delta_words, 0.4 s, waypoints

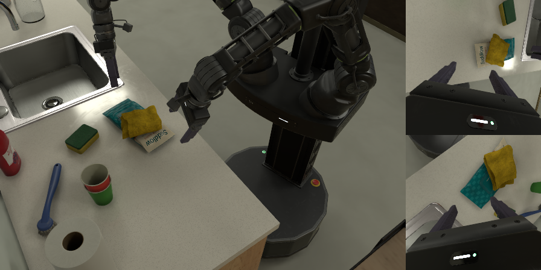R -308 808 988, 9 93 -37, 17 -38 -91, 90. L -68 756 723, -34 90 26, -34 -38 86, 90. Camera 917, 0 74 67, 100 0 0

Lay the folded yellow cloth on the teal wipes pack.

done
